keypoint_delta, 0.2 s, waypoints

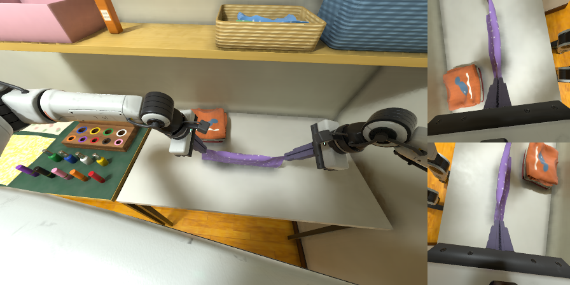R 272 436 277, -26 91 32, 10 -30 95, 2. L -42 436 310, 30 92 26, -10 30 -95, 2. Base. Head 14 52. Camera 1362, 0 79 62, 100 0 0

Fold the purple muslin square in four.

R497514478500500501500504492 L499514478499500501498503492 B500500500
